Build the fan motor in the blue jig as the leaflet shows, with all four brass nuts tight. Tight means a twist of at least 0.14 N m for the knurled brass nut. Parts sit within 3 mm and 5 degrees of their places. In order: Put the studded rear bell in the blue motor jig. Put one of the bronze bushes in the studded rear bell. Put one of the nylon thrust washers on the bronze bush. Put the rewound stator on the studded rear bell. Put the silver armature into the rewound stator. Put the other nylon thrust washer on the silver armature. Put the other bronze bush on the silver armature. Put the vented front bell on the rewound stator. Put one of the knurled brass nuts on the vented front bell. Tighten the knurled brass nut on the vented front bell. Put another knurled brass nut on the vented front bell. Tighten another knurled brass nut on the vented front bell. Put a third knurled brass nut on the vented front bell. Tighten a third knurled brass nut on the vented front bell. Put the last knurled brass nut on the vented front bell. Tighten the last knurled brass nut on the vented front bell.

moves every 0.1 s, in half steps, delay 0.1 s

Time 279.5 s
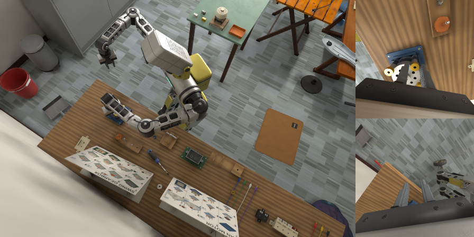C568 R399810467500600500591500542030e440758527 L414826385500600500421500439028e472766343

L500500500500378500500
L500500500500378500500
L500500500500378500500
L500500500500378500500
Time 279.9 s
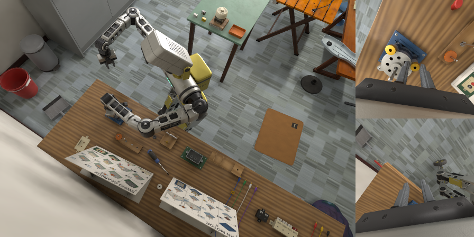C568 R399810467500600500591500542030e440758527 L414826385500600500498500400028e472766343

L500500500500380500500
L500500500500380500500
L500500500500378500500
L500500500500378500500
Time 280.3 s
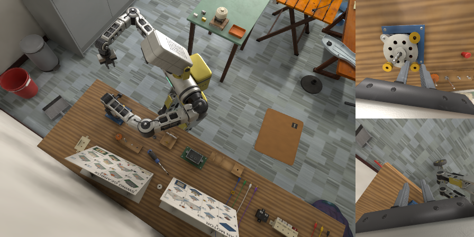C568 R399810467500600500591500542030e440758527 L414826385500600500577500436028e472766342

L500500500500378500500
L500500500500378500500
Re499500498 L500500500500378500500e499492503
L500500500500388500472
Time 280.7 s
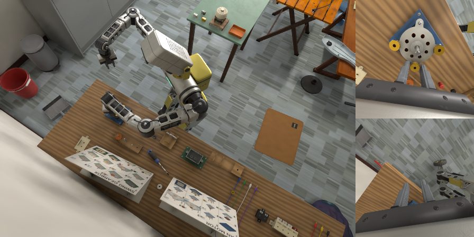C568 R399810467500600500591500542030e440758527 L414826385499600500595501531028e472765343

L500500500500428500500
hold
L500500500502496499500
L500500500502508499500
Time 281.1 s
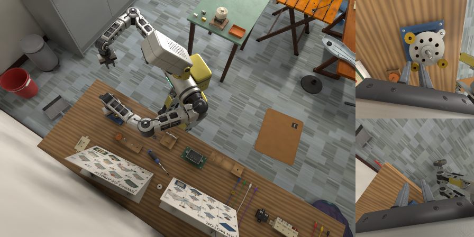C568 R399810467500600500591500542030e440758527 L414826385500600500581501559021e471764343

L500500500500550500500
L500500500500596500500
L500500500500616500500
L500500500500620500500
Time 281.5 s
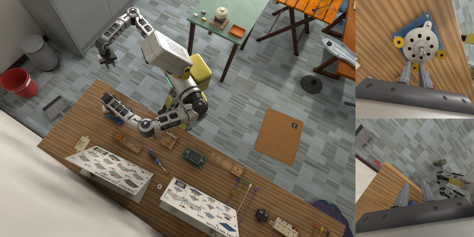C568 R399810467500600500591500542030e440758527 L414826385500600500599500517021e472765342

L500500500500622500500
L500500500498622501500
L500500500498622501500
L500500500500622500500
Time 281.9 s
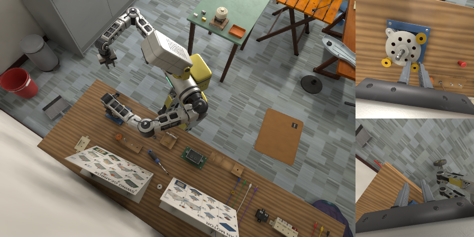C568 R399810467500600500591500542030e440758527 L414826385500600500575500434021e472765342

L500500500500622500500
L498500501500622500500
L498500501500622500500
L498500501500620500500
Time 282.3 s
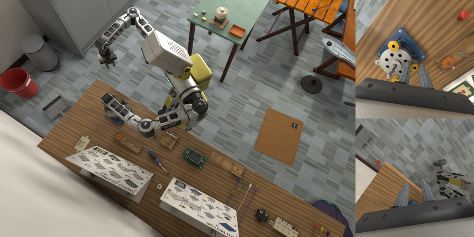C568 R399810467500600500591500542030e440758527 L414826385500600500484500401021e472766343

L498500501500620500500
L499500503500622500500
L499500503500622500500
L499500503500622500500
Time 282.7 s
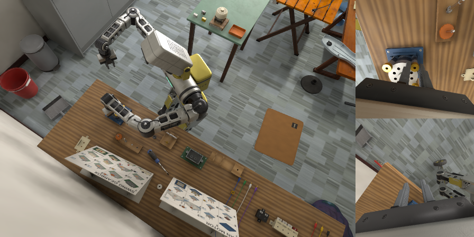C568 R399810467500600500591500542030e440758527 L414826385500600500419500441021e472766343

L499500503500622500500
L499500503500622500500
L501500502500622500500
L501498502500622500500
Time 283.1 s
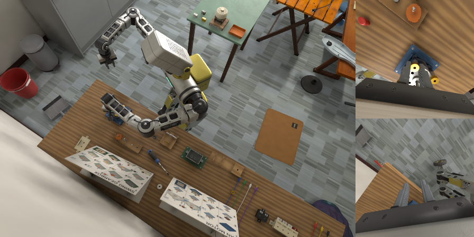C568 R399810467500600500591500542030e440758527 L414826385500600500403500526021e472766343

L501498502500622500500
L501498502500622500500
L501498502500622500500
L501498502500622500500
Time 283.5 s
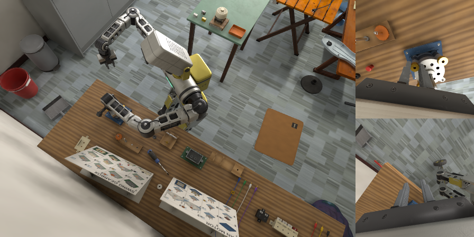C568 R399810467500600500591500542030e440758527 L414826385500600500460500592021e472766342

L501498502500622500500
L501498502500614500500
L501498502500572500500
hold
